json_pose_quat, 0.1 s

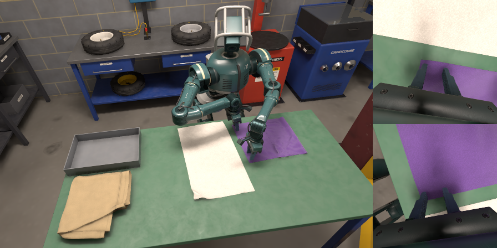R 311 -88 843, 5 18 -98, 97 -25 0, 36. L 530 -131 844, -1 -3 -100, -97 24 0, 35. Base. Camera 1147 -696 1823, -69 24 -69, 37 93 -5
{"right": {"position": [0.311, -0.088, 0.843], "rotation": [0.057, -0.786, -0.610, -0.077], "gripper": 0.036}, "left": {"position": [0.530, -0.131, 0.844], "rotation": [0.013, 0.614, -0.789, 0.010], "gripper": 0.035}, "base": [0.000, 0.000, 0.000]}

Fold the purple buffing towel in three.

{"right": {"position": [0.310, -0.087, 0.840]}, "left": {"position": [0.530, -0.131, 0.838], "rotation": [0.013, 0.615, -0.789, 0.010]}}
